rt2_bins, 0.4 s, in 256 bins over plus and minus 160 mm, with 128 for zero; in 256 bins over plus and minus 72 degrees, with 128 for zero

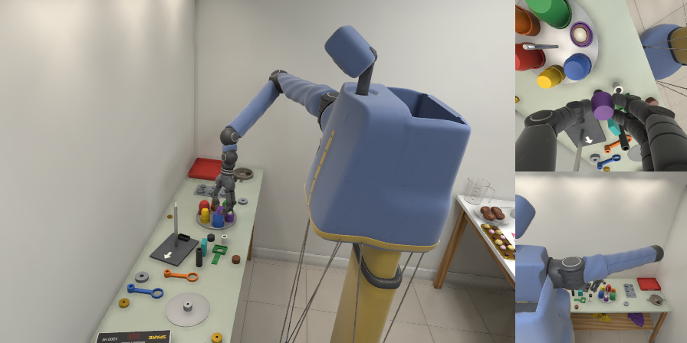R 519 -390 939, 10 20 -97, -76 65 6, 30, tips 0 -26 176, 15 26 178, -15 27 178. Base. Camera 406 1218 1979, -3 -89 -46, -100 -1 8

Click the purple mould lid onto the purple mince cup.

0 104 56 127 128 128 139 228 128 128 128 128 128 128 128 128 128 128 128 128
